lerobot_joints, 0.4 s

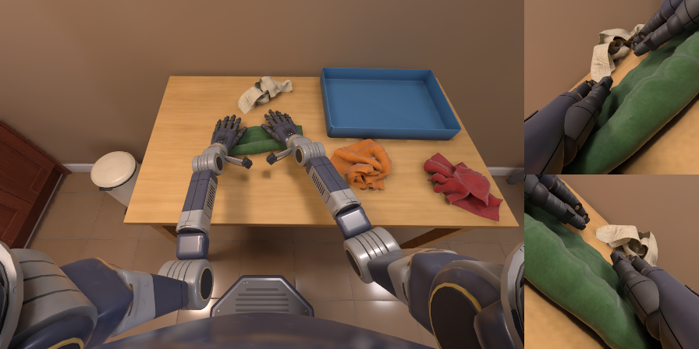R joints 5 26 -27 55 21 -20 -11, 646 -56 829, 35 13 -93, 86 34 38, 31, tips 56 104 74, 27 143 97, 5 156 99, -18 145 97, -40 123 85. L joints -35 19 37 65 5 -22 -19, 621 106 830, 37 -6 -93, -91 14 -38, 29, tips 56 -104 74, 26 -143 97, 4 -153 102, -18 -145 97, -40 -123 85. Torso joints 677. Base. Head 0 60. Camera 101 0 1521, 50 0 -87, 0 -100 0
{"right_j1.pos": 5.0, "right_j2.pos": 26.2, "right_j3.pos": -27.5, "right_j4.pos": 54.6, "right_j5.pos": 21.4, "right_j6.pos": -19.5, "right_j7.pos": -11.0, "right_grip.pos": 32, "right_thumb_x.pos": 55.9, "right_thumb_y.pos": 103.6, "right_thumb_z.pos": 74.2, "right_index_x.pos": 26.8, "right_index_y.pos": 143.4, "right_index_z.pos": 97.0, "right_middle_x.pos": 4.7, "right_middle_y.pos": 156.1, "right_middle_z.pos": 99.1, "right_ring_x.pos": -17.6, "right_ring_y.pos": 144.8, "right_ring_z.pos": 97.3, "right_little_x.pos": -39.9, "right_little_y.pos": 122.6, "right_little_z.pos": 85.2, "left_j1.pos": -35.1, "left_j2.pos": 19.0, "left_j3.pos": 37.0, "left_j4.pos": 65.2, "left_j5.pos": 4.9, "left_j6.pos": -22.4, "left_j7.pos": -19.0, "left_grip.pos": 31, "left_thumb_x.pos": 56.0, "left_thumb_y.pos": -103.7, "left_thumb_z.pos": 74.3, "left_index_x.pos": 26.4, "left_index_y.pos": -143.1, "left_index_z.pos": 96.8, "left_middle_x.pos": 4.0, "left_middle_y.pos": -153.3, "left_middle_z.pos": 102.2, "left_ring_x.pos": -17.6, "left_ring_y.pos": -144.5, "left_ring_z.pos": 97.1, "left_little_x.pos": -39.9, "left_little_y.pos": -123.3, "left_little_z.pos": 84.7, "t1.pos": 676.9, "forward.pos": 0.0, "left.pos": 0.0, "turn_left.pos": 0.0, "pan.pos": 0.0, "tilt.pos": 59.9}

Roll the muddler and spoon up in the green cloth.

{"right_j1.pos": 5.4, "right_j2.pos": 24.7, "right_j3.pos": -26.5, "right_j4.pos": 59.5, "right_j5.pos": 19.1, "right_j6.pos": -23.1, "right_j7.pos": -9.8, "right_grip.pos": 32, "right_thumb_x.pos": 55.8, "right_thumb_y.pos": 103.6, "right_thumb_z.pos": 74.2, "right_index_x.pos": 26.7, "right_index_y.pos": 142.7, "right_index_z.pos": 97.6, "right_middle_x.pos": 4.3, "right_middle_y.pos": 156.6, "right_middle_z.pos": 98.4, "right_ring_x.pos": -17.7, "right_ring_y.pos": 144.8, "right_ring_z.pos": 97.2, "right_little_x.pos": -40.0, "right_little_y.pos": 121.8, "right_little_z.pos": 85.4, "left_j1.pos": -36.8, "left_j2.pos": 17.9, "left_j3.pos": 37.6, "left_j4.pos": 69.5, "left_j5.pos": 3.2, "left_j6.pos": -25.6, "left_j7.pos": -16.6, "left_grip.pos": 31, "left_thumb_x.pos": 55.9, "left_thumb_y.pos": -103.8, "left_thumb_z.pos": 74.3, "left_index_x.pos": 26.3, "left_index_y.pos": -143.1, "left_index_z.pos": 96.7, "left_middle_x.pos": 3.9, "left_middle_y.pos": -153.4, "left_middle_z.pos": 102.1, "left_ring_x.pos": -17.6, "left_ring_y.pos": -144.6, "left_ring_z.pos": 97.0, "left_little_x.pos": -39.9, "left_little_y.pos": -123.3, "left_little_z.pos": 84.7, "t1.pos": 676.9, "forward.pos": -0.2, "left.pos": 0.0, "turn_left.pos": 0.0, "pan.pos": 0.0, "tilt.pos": 59.9}
